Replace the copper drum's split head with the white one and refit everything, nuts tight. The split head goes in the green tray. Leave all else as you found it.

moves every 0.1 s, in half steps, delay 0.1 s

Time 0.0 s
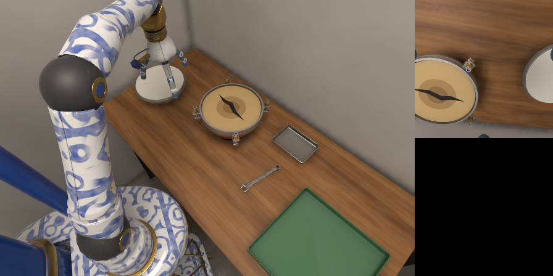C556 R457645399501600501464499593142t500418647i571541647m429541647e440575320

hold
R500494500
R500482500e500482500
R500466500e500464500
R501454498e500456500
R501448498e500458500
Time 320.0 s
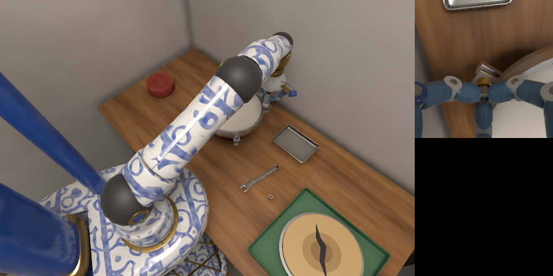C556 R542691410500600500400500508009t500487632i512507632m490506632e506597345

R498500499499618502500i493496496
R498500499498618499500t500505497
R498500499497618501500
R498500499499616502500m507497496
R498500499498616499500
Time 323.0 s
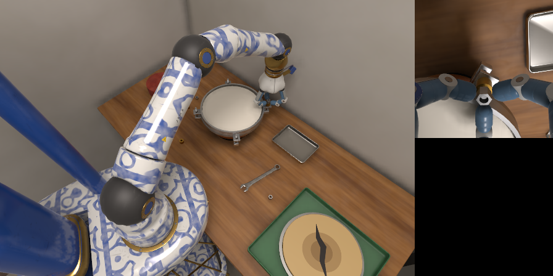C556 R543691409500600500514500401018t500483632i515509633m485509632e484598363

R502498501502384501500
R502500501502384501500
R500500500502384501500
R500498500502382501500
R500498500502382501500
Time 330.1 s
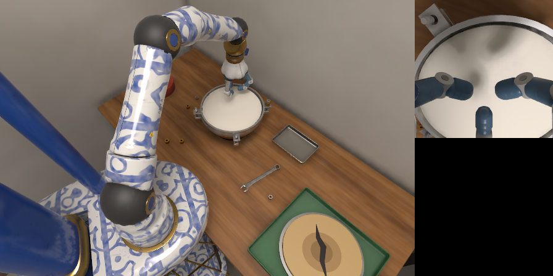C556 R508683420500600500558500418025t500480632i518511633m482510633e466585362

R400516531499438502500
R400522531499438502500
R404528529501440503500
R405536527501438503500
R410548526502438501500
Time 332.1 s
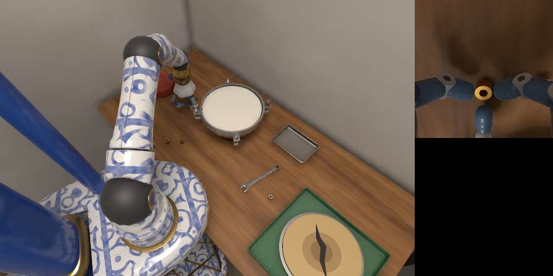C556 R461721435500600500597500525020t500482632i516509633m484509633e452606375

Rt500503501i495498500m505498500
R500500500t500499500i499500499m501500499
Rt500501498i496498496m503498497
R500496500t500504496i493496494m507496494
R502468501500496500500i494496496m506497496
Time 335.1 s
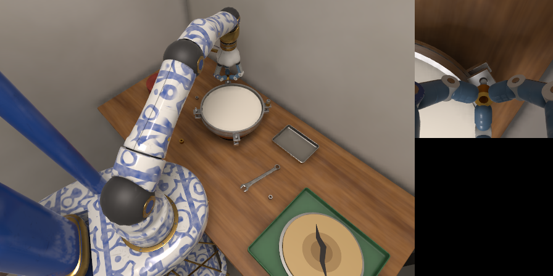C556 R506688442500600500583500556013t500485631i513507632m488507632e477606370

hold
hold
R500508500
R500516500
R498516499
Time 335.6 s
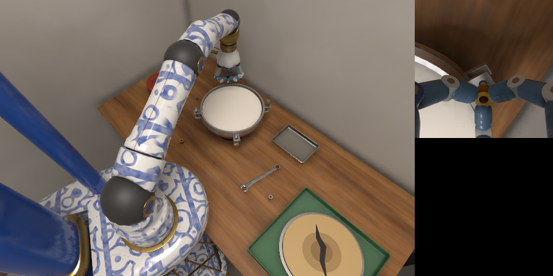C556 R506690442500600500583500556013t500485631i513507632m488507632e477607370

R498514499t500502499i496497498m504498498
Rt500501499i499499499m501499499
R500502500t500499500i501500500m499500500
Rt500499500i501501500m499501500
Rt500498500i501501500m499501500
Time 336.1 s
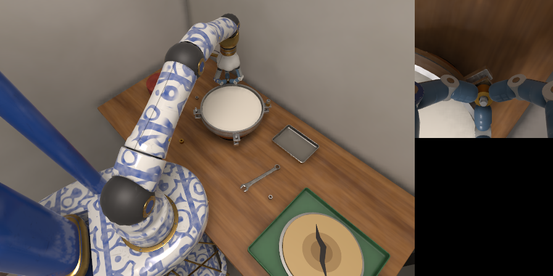C556 R506693442500600500583500556014t500484632i513507632m487507632e477608370

Rt500497500i502501500m498501500
Rm497502500
Ri502502500
hold
Ri501501500
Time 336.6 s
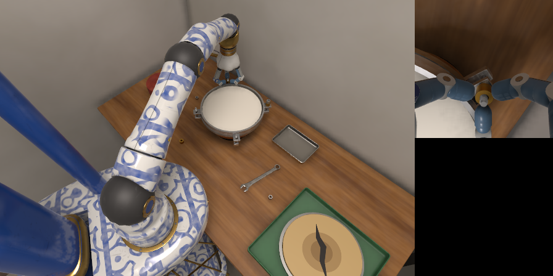C556 R506693442500600500583500556021t500481632i516509633m484509632e477608370

hold
Ri501500500
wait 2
R500468500
R496438500500494500500t500500501i499500500m501500500
R473434502500470500500
R447448508500442500500
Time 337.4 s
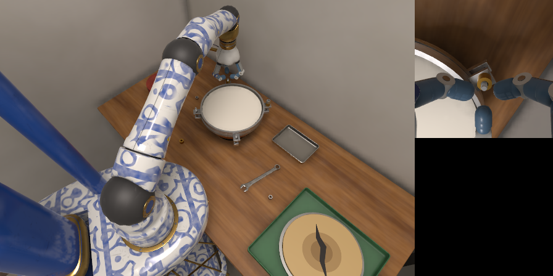C556 R505684442500600500580500560022t500481632i517510633m483509632e477604369

R422480514502420501500
R410514514502406501500
R410540514500402500500
R416556513500400500500m499500500
R431572510502400501500
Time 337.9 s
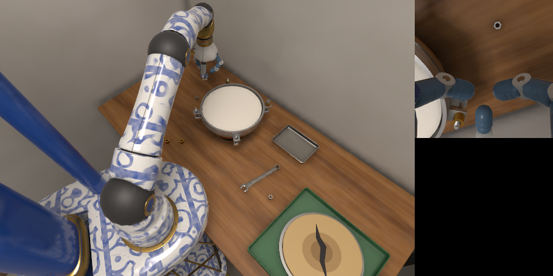C556 R483686446500600500511500599022t500481633i516510633m484509632e470599370

R445586507501400503500
R460592504502402501500
R475592504502408501500
R486578501502424501500
R495558501502442501500
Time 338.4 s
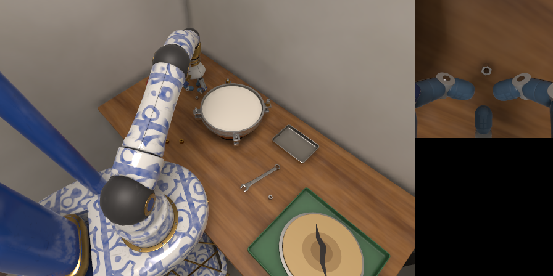C556 R471712448500600500424500565022t500481633i516510633m483509632e468615375

R498530499502468501500
hold
hold
hold
R500518500
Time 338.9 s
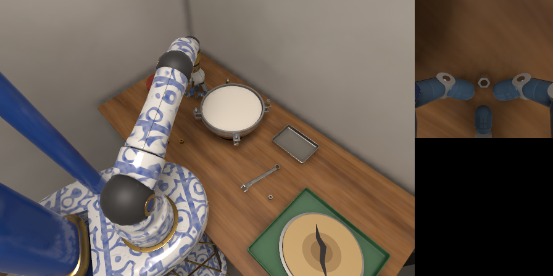C556 R470715448499600500415499553022t500481633i516510633m483509632e469617376

R498536499501500498500t500503500i498499500m502499500
R498536499t500505500i496497500m504498500
R501528498t500505500m504498500
R501514498500500500500t500505500i496497500m504498500
R500504500t500504500i495498500m504498500
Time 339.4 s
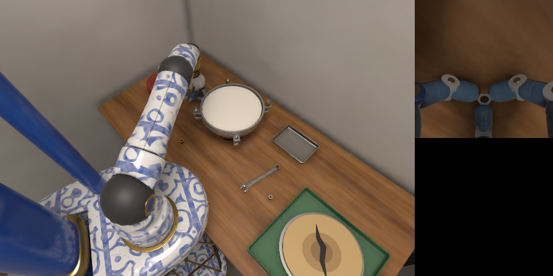C556 R470723448500600500415500553014t500486633i513507633m487507633e469622376

Rt500504500i495498500m504498500
Rt500500499i498499499m502499499
R500496500500498500500t500502497i496498496m504498496
R500472500500494500500t500504496i493496494m507496494
R503444499500486500500
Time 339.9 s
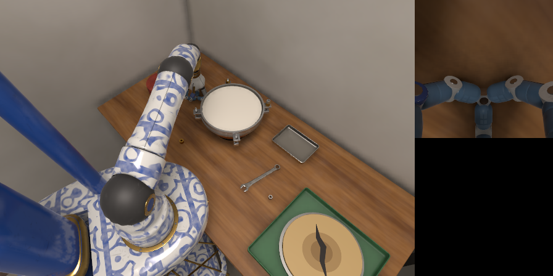C556 R470721448500600500414500551009t500488632i511506632m489506632e469621376

R508420498500478500500
R515408498500472500500
R525402496500468500500
R535406495499468502500
R545416494499468502500
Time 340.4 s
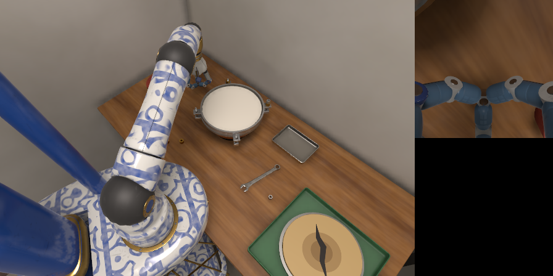C556 R476697447500600501404500527008t500488632i510506632m489506632e473606371

R559422491500468500500
R572434489500468500500
R582448488499470502500
R590466486497470501500
R585484486500472500500
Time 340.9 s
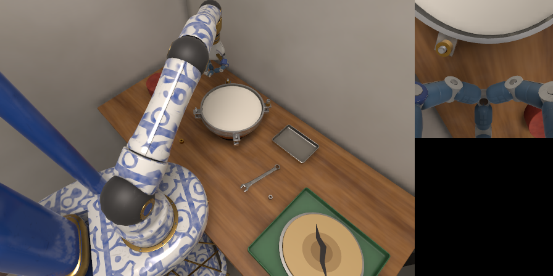C556 R493681444500600500400500500008t500488632i510506632m489506632e480601366

R564504490500478500500
R542518492500484500500
R519518495501492498500
R505506499
hold
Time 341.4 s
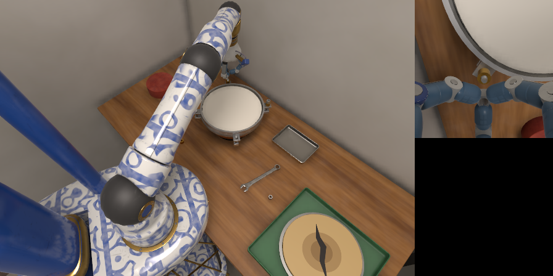C556 R506683442500600500401500484008t500488632i510506632m489506632e487605365

hold
R500510500
R498520499
R498526499
R498526499498500499500
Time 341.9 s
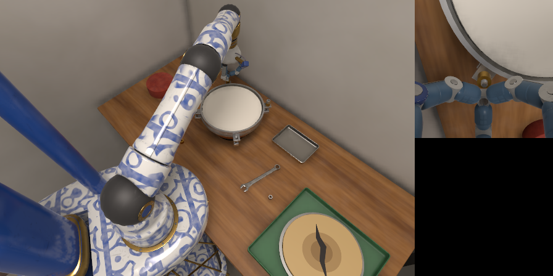C556 R506687442500600500401500484008t500488632i510506632m489506632e487607365

R500522500
R500516500
hold
hold
Ri495496496
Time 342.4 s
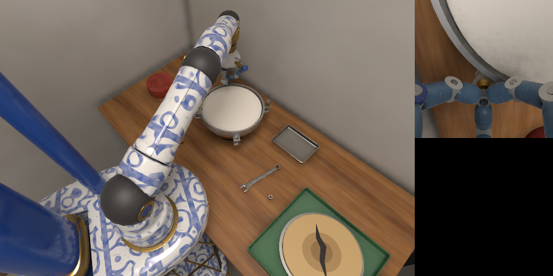C556 R505690442500600500401500484008t500488632i510506632m489506632e487609366

hold
R500500500500508500500
R500500500500550500500
R500500500500594500500
R501500498500614500500
R500500500497616501500
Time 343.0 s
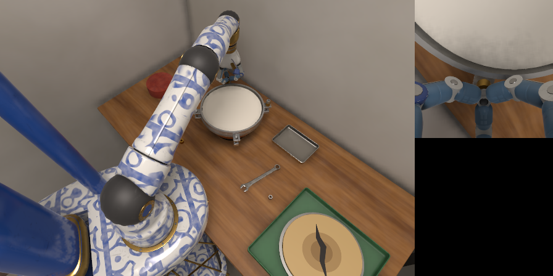C556 R505690442500600500405500532008t500488632i511505632m489506632e486608366

R500500500497618501500
R500500500498620499500
R498500499498616499500i493497495m505496497
R498502499498616499500
R498502499498616499500
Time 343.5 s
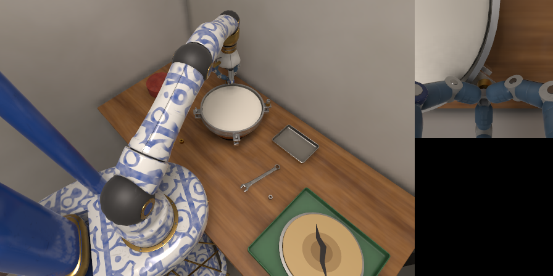C556 R506690442500600500488500599008t500488632i511505632m489506632e482607368

R500500500500618500500
R498502499500618500500
R498502499498618499500
R498502499498616499500
R498502499498618499500
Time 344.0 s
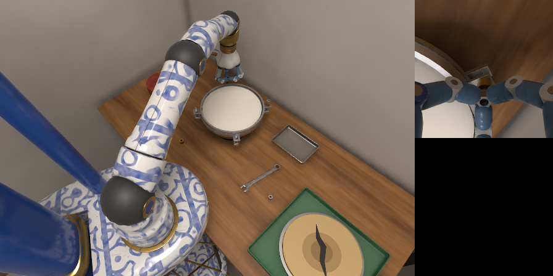C556 R506690442500600500584500554008t500488631i511506631m489506632e478606369

R498502499498616499500
R498502499498618499500
R497502498498618499500
R497502498498618499500
R497504498498616499500
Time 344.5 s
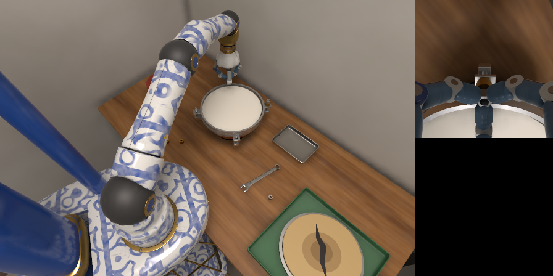C556 R506690442500600500585500447008t500488631i511505631m489506632e474607371

R497504498498614499500t500503499i495497497m503497497
R497504498498592499500t500501499i498499499m501499499
R496504500500564500500t500499500i500501500m499500500
R496502500500534500500t500499500i501501500m498501501
Rt500498500i501502500m498501500
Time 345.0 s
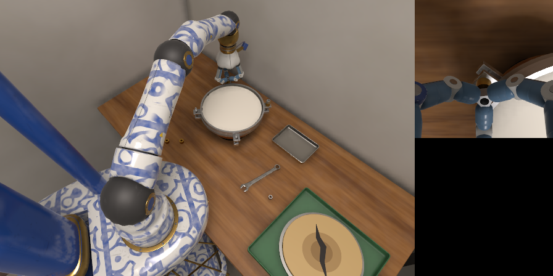C556 R506690442500600500516500401011t500487632i514506632m489507631e470607373

R498502499t500498500i501502500m497501500
Rt500498500m498501500
R500500500500490500500
R500498500500450500500
R500498500502406501500i500500499
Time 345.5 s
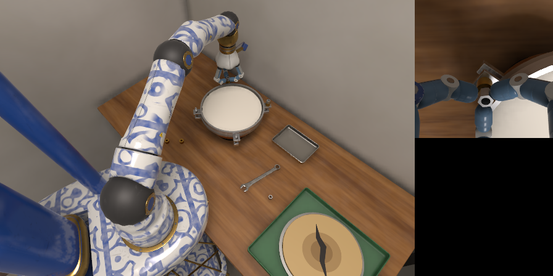C556 R505691442500600500532500405016t500484632i515508632m486508632e471607372

R500498500502386501500
R503498499502382501500
R500498500502382501500
R501498498502384501500i499499500
R501498498502382501500t500499501i500500501m499501501
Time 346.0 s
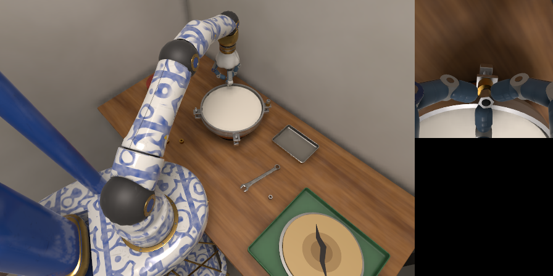C556 R505691442500600500597500475016t500484632i515508631m486508632e474606371

R503498499502382501500i500501501
R502498501502384501500
R500498500502382501500t500499500
R500498500502382501500
R501498498502382501500
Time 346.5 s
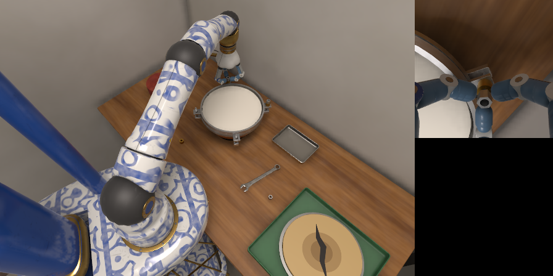C556 R506690442500600500564500577018t500483633i515508632m485509632e478606369

R501498498500382500500
R500498500500382500500
R500498500502384501500
R503498499502384501500
R501498498502384501500
